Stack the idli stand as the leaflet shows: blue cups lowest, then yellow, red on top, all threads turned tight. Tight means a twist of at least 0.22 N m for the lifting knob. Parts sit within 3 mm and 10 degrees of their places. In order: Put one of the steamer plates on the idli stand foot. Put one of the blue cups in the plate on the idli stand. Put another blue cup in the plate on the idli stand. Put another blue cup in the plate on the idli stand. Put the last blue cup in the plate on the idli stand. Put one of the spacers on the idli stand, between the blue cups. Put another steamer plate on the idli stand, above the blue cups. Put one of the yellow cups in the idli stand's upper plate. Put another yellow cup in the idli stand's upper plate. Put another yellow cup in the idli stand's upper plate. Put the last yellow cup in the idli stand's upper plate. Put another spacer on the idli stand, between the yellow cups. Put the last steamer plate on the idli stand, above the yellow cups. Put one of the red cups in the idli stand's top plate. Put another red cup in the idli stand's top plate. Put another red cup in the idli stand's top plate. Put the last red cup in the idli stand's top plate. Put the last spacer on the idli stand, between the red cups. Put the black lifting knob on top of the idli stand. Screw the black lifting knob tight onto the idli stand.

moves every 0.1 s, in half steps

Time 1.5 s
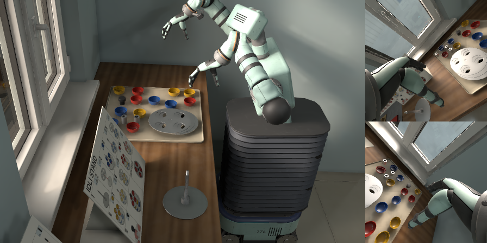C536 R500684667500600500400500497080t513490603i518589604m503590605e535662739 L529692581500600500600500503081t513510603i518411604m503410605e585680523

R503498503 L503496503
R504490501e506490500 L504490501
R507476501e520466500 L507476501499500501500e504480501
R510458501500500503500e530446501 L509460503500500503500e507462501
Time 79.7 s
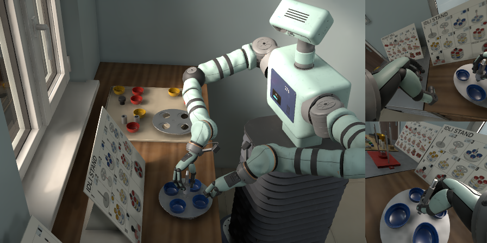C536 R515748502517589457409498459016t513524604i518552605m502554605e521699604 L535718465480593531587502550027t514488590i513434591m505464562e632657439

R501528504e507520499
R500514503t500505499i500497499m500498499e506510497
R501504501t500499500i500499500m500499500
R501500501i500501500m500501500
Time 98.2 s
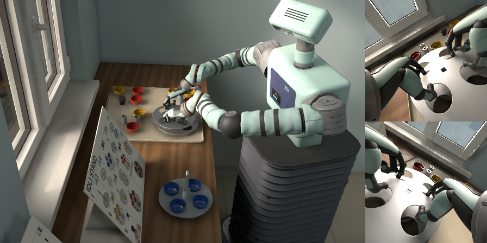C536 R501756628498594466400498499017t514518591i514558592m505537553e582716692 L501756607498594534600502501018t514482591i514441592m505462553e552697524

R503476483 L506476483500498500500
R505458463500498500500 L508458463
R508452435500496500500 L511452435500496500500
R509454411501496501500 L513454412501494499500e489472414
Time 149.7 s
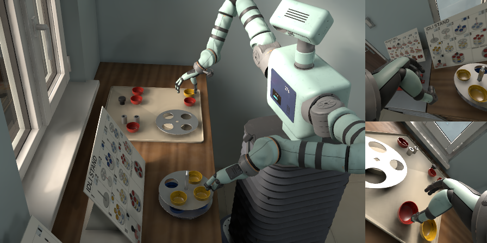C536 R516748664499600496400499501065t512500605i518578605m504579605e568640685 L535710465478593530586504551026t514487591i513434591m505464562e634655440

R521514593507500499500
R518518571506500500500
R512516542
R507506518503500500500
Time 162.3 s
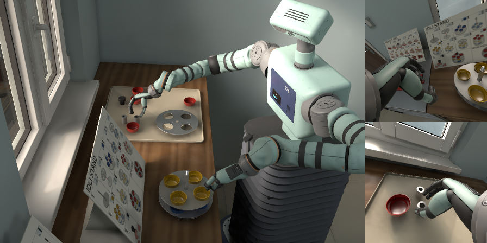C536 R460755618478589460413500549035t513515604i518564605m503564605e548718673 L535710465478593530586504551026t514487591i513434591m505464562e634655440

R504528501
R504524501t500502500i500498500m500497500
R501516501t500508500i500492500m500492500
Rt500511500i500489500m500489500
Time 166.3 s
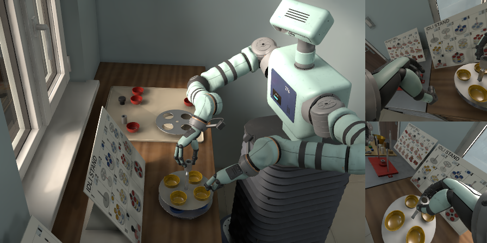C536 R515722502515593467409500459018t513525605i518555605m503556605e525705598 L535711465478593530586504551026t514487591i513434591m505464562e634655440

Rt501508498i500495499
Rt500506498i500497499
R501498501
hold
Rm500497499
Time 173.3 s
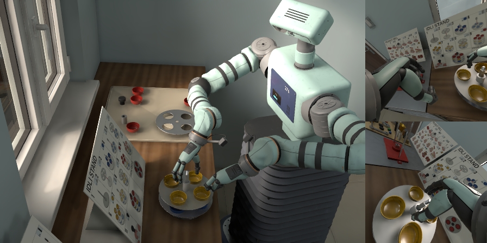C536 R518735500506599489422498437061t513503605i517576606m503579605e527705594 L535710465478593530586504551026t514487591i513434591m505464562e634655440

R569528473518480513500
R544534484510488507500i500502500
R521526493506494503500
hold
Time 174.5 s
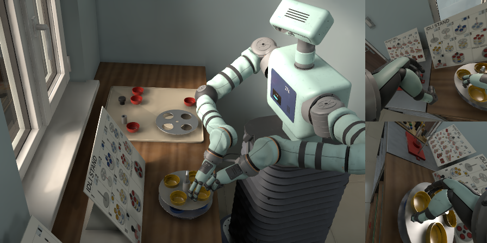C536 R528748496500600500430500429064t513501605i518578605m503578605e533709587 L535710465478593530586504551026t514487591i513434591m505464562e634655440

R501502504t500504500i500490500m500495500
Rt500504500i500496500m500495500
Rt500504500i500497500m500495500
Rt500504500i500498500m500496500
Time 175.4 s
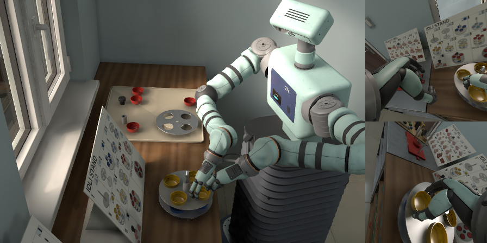C536 R528748496500600500430500429050t513507605i518570605m503570605e533709587 L535710465478593530586504551026t514487591i513434591m505464562e634655440

Rt501514499i500491499m500494499
Rt501514499i500490499m500493499
Ri500491499
Rt501513499m500494499
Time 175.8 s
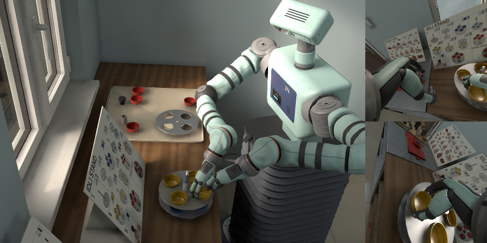C536 R528748496500600500430500429049t513507605i518569605m503569605e533709587 L535710465478593530586504551026t514487591i513434591m505464562e634655440

Rt501512499i499493499
Rm500495499
Rt500511500i499494500m501496500
Rt500510499
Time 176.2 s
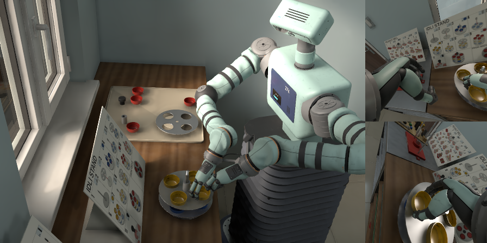C536 R528748496500600500430500429049t513507605i517569605m503569605e533709587 L535710465478593530586504551026t514487591i513434591m505464562e634655440

R501494501501500501500
R500494500t500512499i500493500m500495499
R499496499
Rt500511499
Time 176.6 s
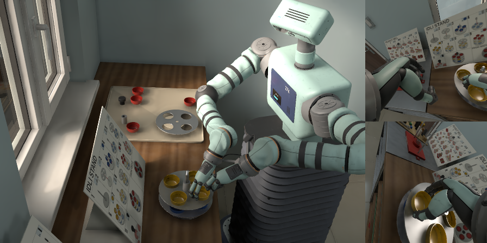C536 R528748495500600501430500429049t513507604i518569606m503569605e533708586 L535710465478593530586504551026t514487591i513434591m505464562e634655440

R500496500t500510499i500494499m500496499
R500498497t500509499i500495499
Rt500508500
Ri499496500m500497500
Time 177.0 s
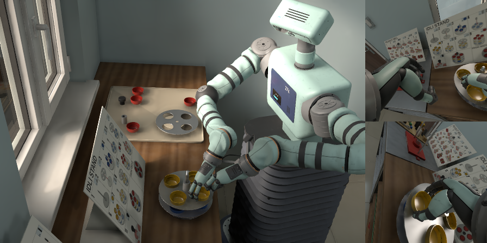C536 R528748494500600501430500429049t513506604i518569605m503569605e534708585 L535710465478593530586504551026t514487591i513434591m505464562e634655440

Rt500507500i499497500
R503496506
R503494508t501510500i500495500
Ri500494500m501496499e496492501
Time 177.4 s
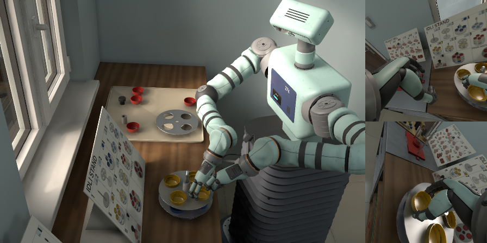C536 R528748495500600501430500429049t513507604i517569605m503569606e533708586 L535710465478593530586504551026t514487591i513434591m505464562e634655440

R503496503t501511500
hold
Rt500511499i500493499
Rt500513499i500492499m500495499
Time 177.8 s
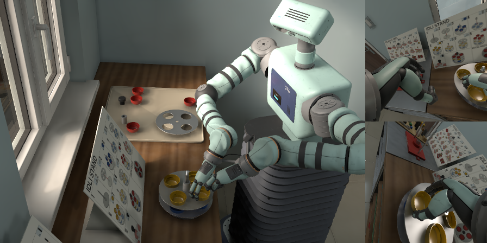C536 R528748495500600501430500429049t513507605i518569605m504569605e533707586 L535710465478593530586504551026t514487591i513434591m505464562e634655440

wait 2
R500498503t500512499i499494499
Rt500509500i499495500m500497500
R500498503t500503500i500498500m500499500
Rt500499500i501500500m500501500
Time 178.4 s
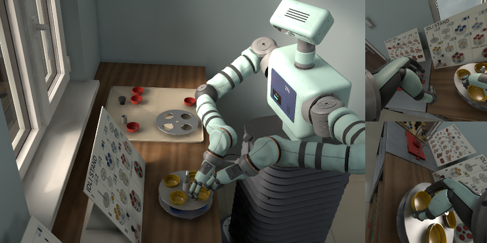C536 R528748495500600501430500429050t513507605i518569605m503569605e533707586 L535710465478593530586504551026t514487591i513434591m505464562e634655440

R503498503t500499500i500501500m500501500
R503498503t500498500i500502500m500502500
Rt500498500i500503500m500503500
R500494503t500494500i500507500m500506500
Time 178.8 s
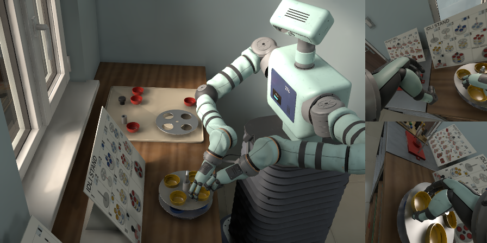C536 R528748495500600501430500429053t513505605i518571605m503571605e533707586 L535710465478593530586504551026t514487591i513434591m505464562e634655440

R501480501t500496500
R501468501t500498500m500504500
R503476503
R501490504
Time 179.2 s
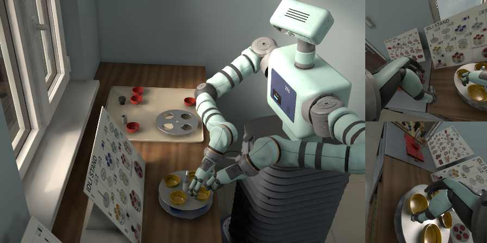C536 R528744495500600501430500429063t513501605i518577605m503577605e532706586 L535710465478593530586504551026t514487591i513434591m505464562e634655440

hold
hold
R501496501
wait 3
R519488524t500502500i500498500m500499500
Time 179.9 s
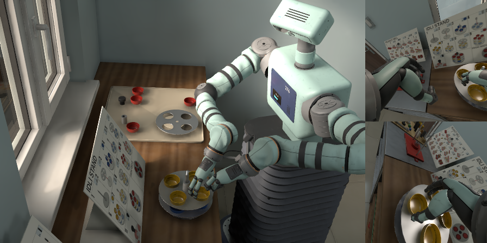C536 R528744495500600501430500429063t513501605i518577605m503577605e532706586 L535710465478593530586504551026t514487591i513434591m505464562e634655440

R536478549t500506500i500495500m500498499
R544476575t500502500i500498500m500499500
R542478592
R511480597t500498500i500502500
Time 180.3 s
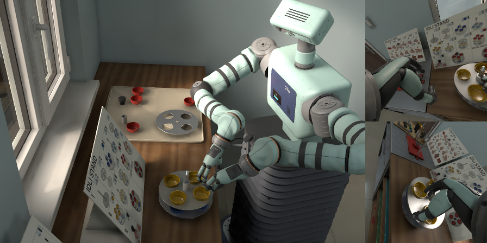C536 R536740510499600499430499429058t513504605i518574605m503576605e528709597 L535710465478593530586504551026t514487591i513434591m505464562e634655440

R475480596
R461482580
R464486560
R479492533
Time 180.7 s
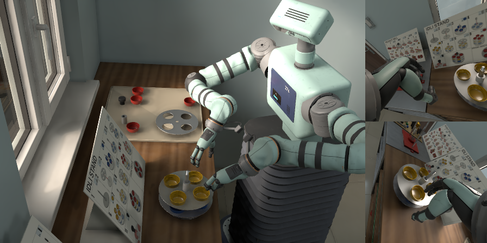C536 R529737526499600500430499429060t513503605i518576605m503576605e523709613 L535710465478593530586504551026t514487591i513434591m505464562e634655440

R494496511
hold
hold
hold
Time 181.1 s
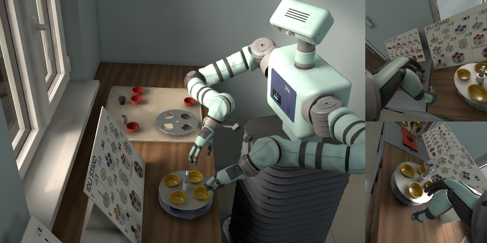C536 R528736527500600501430500429060t513503605i518576605m503576605e523709614 L535710465478593530586504551026t514487591i513434591m505464562e634655440

Rt500498500i499502500m500495499
Rt500494500i498506500m500481492
Rt500490500i496508500m501464474
Ri496511498m502467462
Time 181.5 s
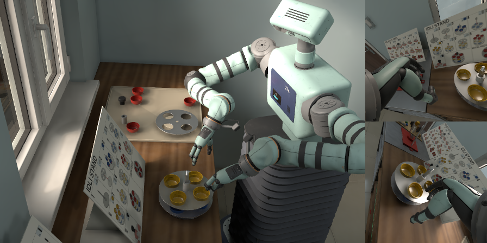C536 R528736528500600501430500429058t513498605i516581605m503557597e523709614 L535710465478593530586504551026t514487591i513434591m505464562e634655440

Rt500492498
Ri498505499
Rt500496499m500498494
Rm500499495
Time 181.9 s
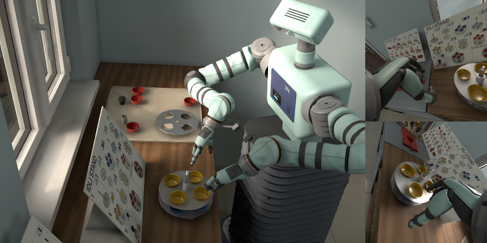C536 R528736527500600501430500429060t513490603i513589604m505537566e523709614 L535710465478593530586504551026t514487591i513434591m505464562e634655440

hold
R500496506t500508501i500497501 L501496507
R497492517496506499500t500511498i500492501 L497496528500504500500
R495490534494512497500t500512495i500489497 L491498552500508500500
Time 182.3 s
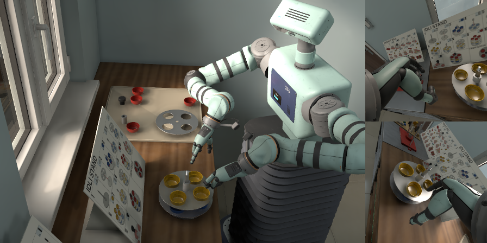C536 R527736530500600499427499431049t513498604i513584605m505536562e522709616 L534710469479593531587504549026t514487591i513434591m505464562e633655439

R491494552494512497500t500512488i500487490 L485508578499508499500
R488502564493512499500t500511488i500488486 L482520595499508499500
R486508571494512500500t500508492i500490490 L481526602500508500500e417522496
R487510574496512499500t500504498i500497500e506502576 L484528602500510500500e408526505
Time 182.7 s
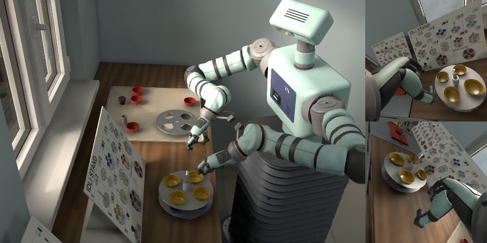C536 R524737541501600494422497437030t513509592i513569593m505536562e523711629 L530715486481593531590503544026t514487591i513434591m505464562e618660438

R485510575494514497500t500500499i500500499e513500580 L483528601500512500500
R488508575494516497500t500499500i500500499 L483528601500510500500
R488512575494516497500t500506499i501493496m500500499 L485530601500510500500
R487512574494516497500t501513498i502487496m500500497 L483528601500510500500
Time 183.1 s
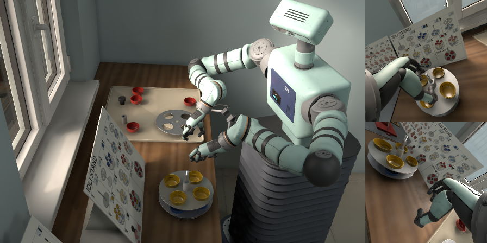C536 R521739557502599489415496447028t513510592i513567592m505536562e527711647 L526722508484593532593503537026t514487591i513434591m505464562e596668441

R487512574494516497500t500502499i500499500m500500501 L483528601500510500500
R487512574494516497500m500500501 L483528601499510501500e407532555
R487510574493516499500 L484528599499512501500
R487510574493516499500 L484526599500512500500
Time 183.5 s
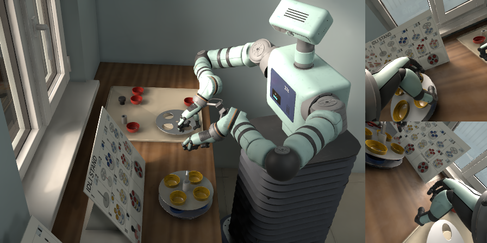C536 R517742573502599484410495458024t513514591i513565592m505536562e535709665 L521729530487594533596503529026t514487591i513434591m505464562e575675453

R487512574494516497500 L482528598500510500500
R487512574494516497500 L482528598501510501500
R488512572493516499500 L482528598501510501500
R488510572493516499500 L484528596500510500500e453530582
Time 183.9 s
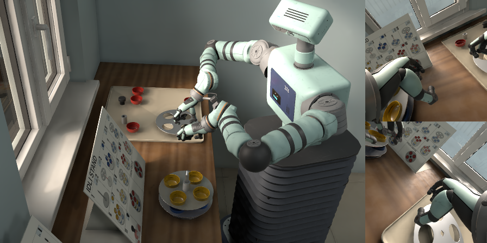C536 R513746591502597478405495471026t513513591i513566592m505536562e546703680 L516737554491594533598503520026t514487591i513434591m505464562e560684470

R488510572494516497500 L484528596500510500500e458526585
R488512572493516496500 L482528598501510501500e467528585
R486512571491516497500 L481528596501510501500e474528587
R486510571493516499500 L482528595500510500500
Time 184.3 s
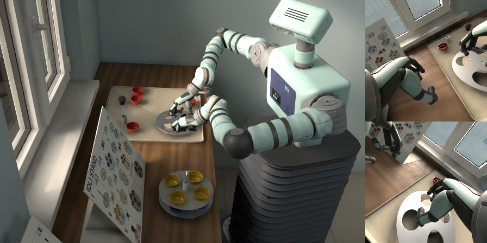C536 R509749607501596472402496483026t513513591i513566592m505536562e556692691 L511744576494594534599502513026t514487591i513434591m505464562e552689490

R488510572496514499500 L482528595500510500500
R488510569496512499500 L482526595501510501500
R488512567496512499500 L482528592501510501500e499520592
R491514561496512499500 L481530588501508501500e505518592
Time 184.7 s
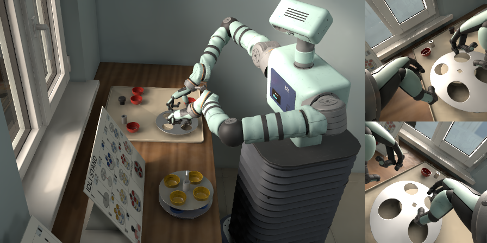C536 R506752623500595468400497492026t513513591i513566592m505536562e564681696 L507751598497594533600501505026t514487591i513434591m505464562e550694510

R493514547496512499500 L485528572501508501500e509518576
R495512531496512499500 L491524550501508501500
R499506516 L495512523
hold
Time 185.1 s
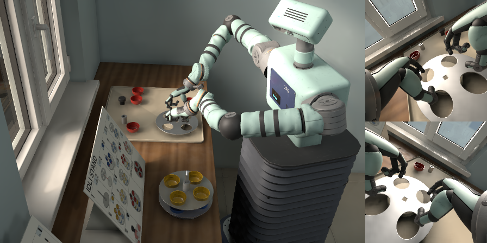C536 R504755629499594466400498499026t513513591i513566592m505536562e566678697 L505756608498594534600502501026t514487591i513434591m505464562e551697523

hold
hold
R503498500
hold
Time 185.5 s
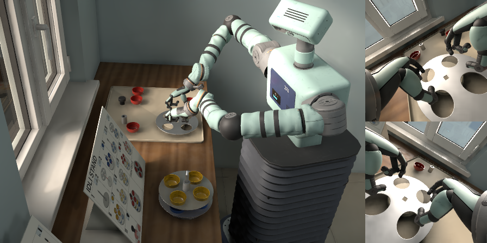C536 R504755629499594466400498499026t513513591i513566592m505536562e566678697 L505755607498594534600502501026t514487591i513434591m505464562e552698523

hold
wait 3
R503496497
R503496494 L503496497
hold
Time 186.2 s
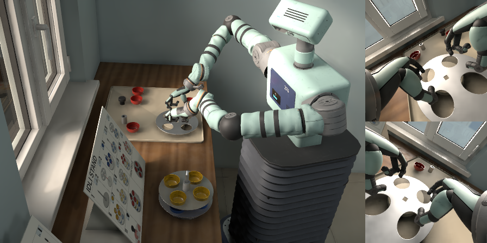C536 R504755628499594466400498499026t513513591i513566592m505536562e566679697 L505755607498594534600502501026t514487591i513434591m505464562e551698523

hold
R504514499499500501500 L503514497
R506530497 L504530496
R504530499 L506528497
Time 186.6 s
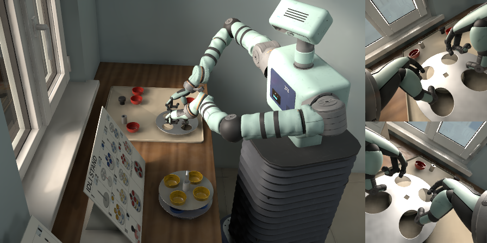C536 R505759628498594465400498499026t513513591i513566592m505536562e567683697 L505759607498594534600502501026t514487591i513434591m505464562e552700523

R504522499 L503520497
R504516499 L503516497
R503512500 L503512497
R501506499 L503506497
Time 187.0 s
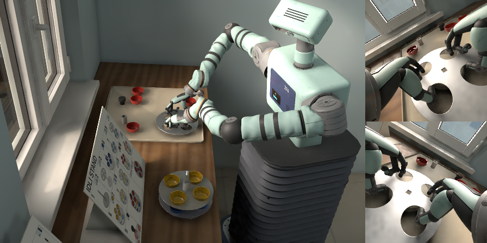C536 R505763628498594465400498499026t513513591i513566592m505536562e568688697 L505764606498594534600502501026t514487591i513434591m505464562e553703523

hold
hold
Rt500503500i500497500 Lt500498500i500503501
Rt501505500i501495500 Lt500495500i500505501
hold
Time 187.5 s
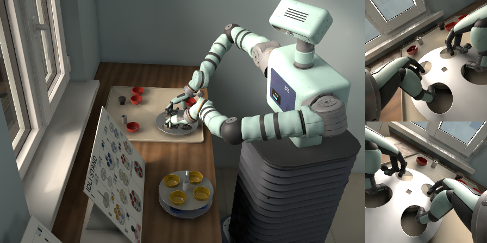C536 R505764628498594465400497499024t513514591i513565591m505536562e568689697 L505764606498594534600502501025t514487591i513434591m505464562e553703523

Ri501495500 Li500505500
Ri500495501 Lt500503500i501505500
Rt499496500 Li501505500
Ri500495501 Li501505500
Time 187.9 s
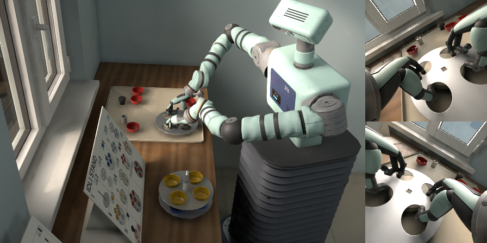C536 R505764628498594465400498499018t514517591i514559592m505536562e568689697 L505764606498594534600502501021t514485591i514441591m505464562e553703523

Rt499500499i500499499 L503498500t500500499i500501500
Rt500504499i500498498m500500498 Lt500497499i500501499m500500499
Rm500500497 Lt500496499i500501499m500500497
Rt501505499i501497499 Lt500495499i500503499
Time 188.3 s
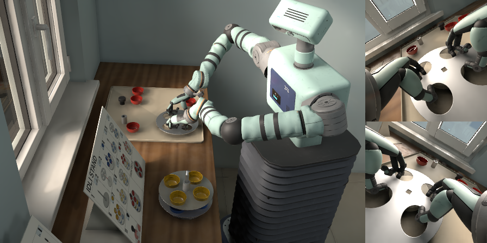C536 R505764628498594465400498499018t513517590i514558591m505536561e568689697 L505764606498594534600502501019t514484590i514442590m505464561e553703523

Rm500500497 Lm500500497
Rt500501500i500497500m500500497 Li501504500m500500497
R501492499 L501492499
R501486499m500501499 L501486499i501505499m500500497
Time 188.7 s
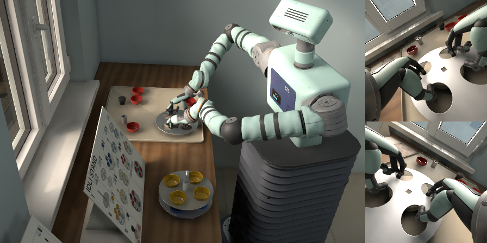C536 R505763628498594465400498499017t514517591i514558592m505536557e568688697 L505763606498594534600502501017t514482591i514442592m505464557e553703523

R501478499 L503478500t500500499i500504499
R504472499 L504472499
R504470499 L504470499m500500501e496480499
R504474499 L501474499e494482500
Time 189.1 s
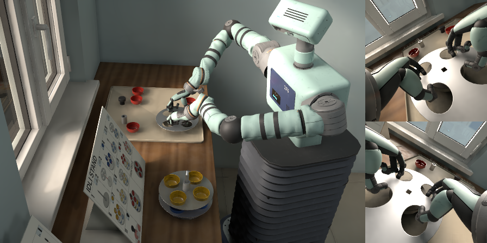C536 R505759628498594465400498499018t513517591i514558592m505537557e567683697 L505759606498594534600502501018t514483590i514442592m505464556e552700522

R503482497 L503482500e497490500
R501492499
hold
Ri501496498
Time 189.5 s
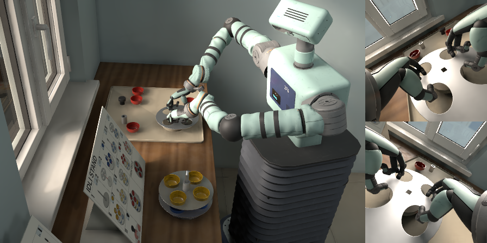C536 R505757628498594465400498499018t513517591i514558592m505537557e567681697 L505757607498594534600502501018t514483590i514442592m505463557e552698522

Rt500502499m500500499
Ri501495498m500500498 L503496497
Rt500503499
Ri501494498m500500498
R503492497m500500498 L501494496
R503476483500498500500 L506476483500498500500
R504458465500496500500 L508458463500496500500
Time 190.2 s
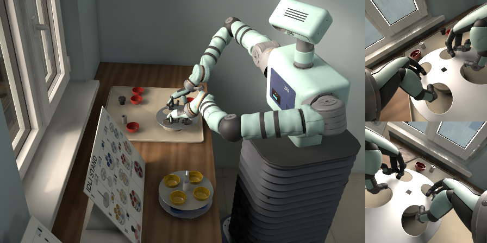C536 R505755627499594465400498498017t514518591i514558592m505537554e566680697 L505755605497594534600502502018t514483590i514442592m505463557e551698520

R505450435500494500500 L509452436500494500500
R505452412500494500500e460540483 L511452412500492500500e491470415
R508456401500492500500e449558472 L513456401500492500500t499498500i501504498e496468407
R508460398499490501500e442568462 L513460398500492500500t499497500m500499499e505472407
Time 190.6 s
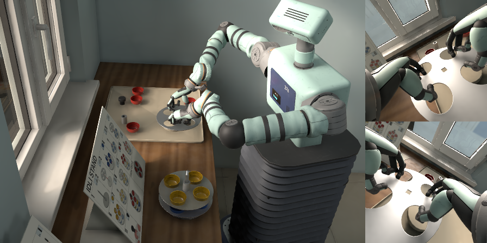C536 R506746612500594465400498494017t513518591i515558592m505537553e558687693 L507747591495594534600503506018t514483590i514442592m505463557e550692503

R508460398499490501500e434568450 L513462398500492497500i501505498m500499498e512472408
R508460398500492500500e427562437 L515462399500490497500t500496499e519470409
R506462397500490500500e424554426 L515460399500490500500m500500498e525470412
R508462395499490501500e426542416 L515462397499492499500t500497498m500500498e532468413
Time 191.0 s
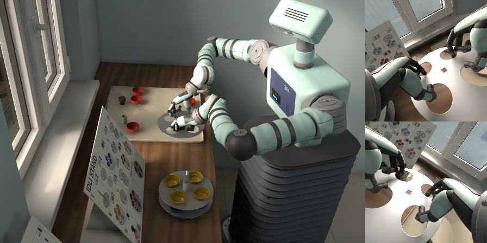C536 R507739590502594466401498487017t513518591i514558592m505537553e543701679 L510739569493594534599503513018t513483592i514442592m505462555e554686482

R509460397497492500500 L515462397499492499500e539468415
R508460398499490499500 L515460399500490500500e545466418
R508462398500490500500 L515462399500490500500
R508462398500492500500 L513462398499492499500
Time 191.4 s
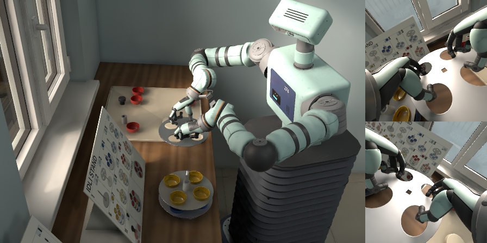C536 R509730565505594465402498479017t513518591i514558592m505537553e528705658 L513730544490594534598503521018t513482591i514442592m505463553e565678464

R506464397499492501500 L513464398499492499500
R508466395499492501500 L513468398499492499500
R508472395500492500500 L512472397499494499500
R506478397 L509476397501494499500
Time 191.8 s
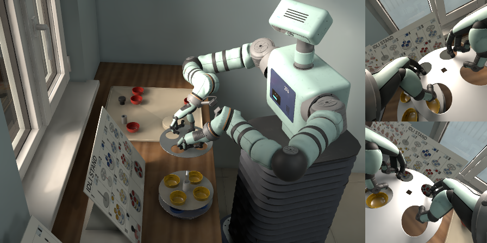C536 R510724541507594466404498474017t513518591i514558592m505537553e520704634 L516723521489594532597502526018t513482591i514442592m505463553e581672449

R506484397499498501500 L506486394e583476453
R505492398 L505494395e577480464
R503506408 L503504408e566488473
R502518426 L502516426
